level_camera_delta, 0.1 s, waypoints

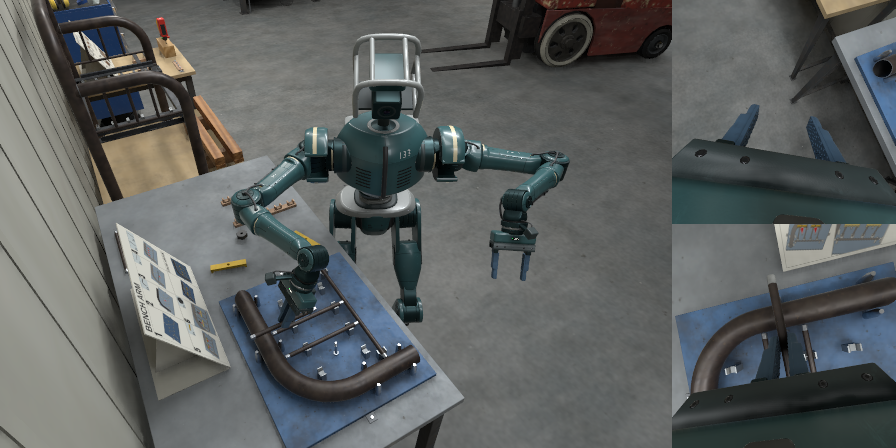R -147 973 711, -39 89 -22, -49 0 87, 12. L 469 949 842, -6 83 -55, -100 -1 9, 68. Base. Camera 1100, -1 67 75, 100 1 0

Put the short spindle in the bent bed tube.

R551501474499500500488 L500499501500499500500 B500500500
